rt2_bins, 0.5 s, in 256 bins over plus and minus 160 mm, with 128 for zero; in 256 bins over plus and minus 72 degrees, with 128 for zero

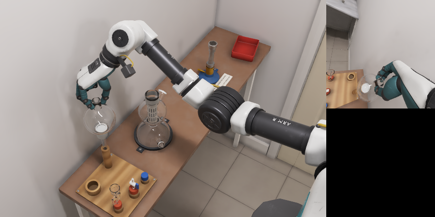R 666 -136 1105, 0 0 -100, 69 73 0, 17, tips 14 29 124, 25 61 126, 6 62 125, -10 40 59, -21 40 54. Base. Camera 136 396 1872, 34 -58 -74, -86 -50 0

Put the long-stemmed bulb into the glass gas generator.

0 128 128 191 128 128 128 249 129 132 127 128 126 127 128 126 127 128 129 126 128 129 126 128 128 128
